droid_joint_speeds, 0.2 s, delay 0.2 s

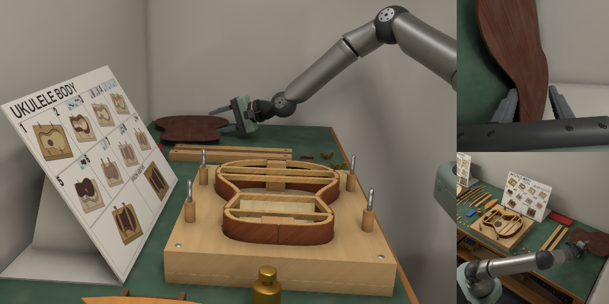R joints 65 64 40 90 -25 -27 70, 692 -409 43, 91 -25 -33, 31 -9 95, 49. Torso joints 505. Base. Camera 545 995 398, 7 -95 -31, -100 -8 1

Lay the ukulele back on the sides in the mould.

[0.01, 0.00, 0.00, 0.00, -0.01, 0.01, 0.00, 0.86, 0.000, 0.000, 0.000, 0.00]
